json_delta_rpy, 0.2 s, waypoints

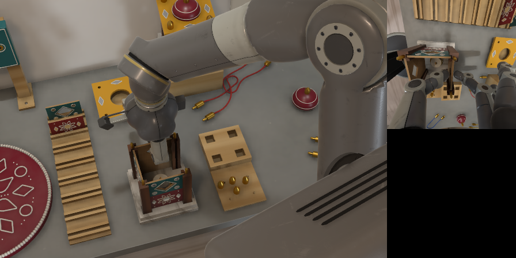R 515 83 960, 10 -3 -99, 97 -21 11, 9, tips 0 -17 175, 30 109 169, 0 15 177, -30 109 169. Base. Camera -81 334 1931, 50 -29 -82, -49 -87 1

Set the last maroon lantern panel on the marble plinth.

{"arm": {"position": {"x": 0.1, "y": 0.0, "z": 17.9}, "rotation": {"roll": 0.0, "pitch": 0.0, "yaw": -0.5}, "grip": 0.08, "thumb": {"thumb_x": 0.0, "thumb_y": -1.6, "thumb_z": 0.8}, "index": {"index_x": 0.0, "index_y": 14.0, "index_z": -10.0}, "middle": {"middle_x": 0.0, "middle_y": 1.9, "middle_z": 0.5}, "ring": {"ring_x": 0.0, "ring_y": 14.0, "ring_z": -10.0}}, "base": {"forward": 0.1, "left": 0.0, "turn_left": 0.0}}
